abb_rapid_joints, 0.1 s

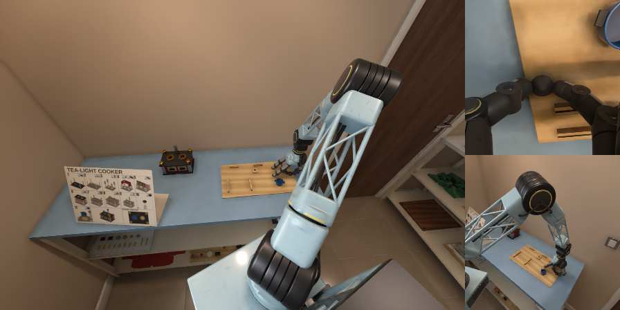R joints 63 45 16 107 -24 31 -88, 470 -488 911, 0 0 -100, 53 85 0, 24, tips 0 -25 176, 30 106 172, 0 22 178, -30 106 171. Torso joints 604. Base. Camera 12 165 1759, 63 -33 -70, -46 -89 0
MoveAbsJ [62.6,45.5,16.5,107.2,-23.7,30.7,-88.0], vmax, fine, tool0;
g_MoveTo 24.2;
Set_thumb [0.0,-25.1,175.6];
Set_index [30.3,105.6,171.8];
Set_middle [0.0,22.4,177.7];
Set_ring [-30.3,106.0,171.4];
Set_torso [604.5];
Set_base [0.0,0.0,0.0];

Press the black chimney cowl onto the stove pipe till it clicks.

MoveAbsJ [62.8,45.2,16.6,107.2,-23.6,31.0,-88.1], vmax, fine, tool0;
g_MoveTo 9.5;
Set_thumb [0.0,-17.8,173.5];
Set_index [30.3,108.3,170.3];
Set_middle [0.0,12.0,174.3];
Set_ring [-30.3,105.1,171.8];
Set_base [0.1,0.0,0.0];
